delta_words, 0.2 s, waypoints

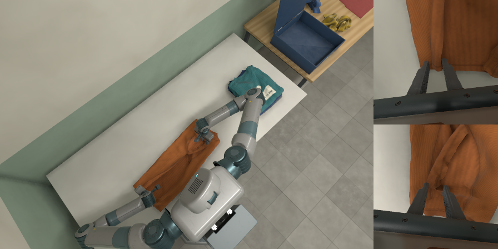R 119 1578 458, 12 99 -10, -75 16 64, 36. L -305 1588 131, -33 90 28, 68 43 -59, 32. Base. Camera 2425, -1 94 35, 100 1 0

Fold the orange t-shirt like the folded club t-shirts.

R left 3 up 21 away 2 open 4 L right 8 up 17 near 8 tipnear 7 tipright 8 open 4 B500500500
